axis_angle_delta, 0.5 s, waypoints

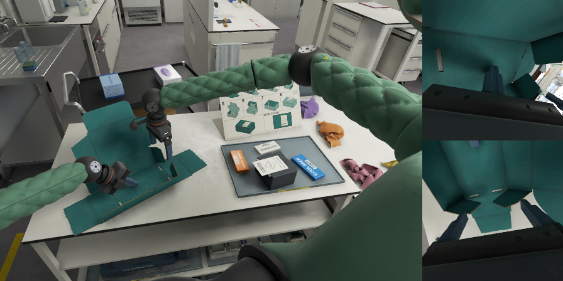R 825 101 114, -2 -1 -100, 96 26 -2, 110. L 778 228 16, 17 -63 -76, 19 -74 65, 0. Base. Camera 43 235 774, 72 -31 -62, -39 -92 2

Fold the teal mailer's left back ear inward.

right position: -0.7 -0.5 -2.0; rotation: -0.28 0.96 0.01 4.6
left position: -0.2 -0.2 -0.9; rotation: 0.60 0.74 -0.30 0.7; gripper: 0.0
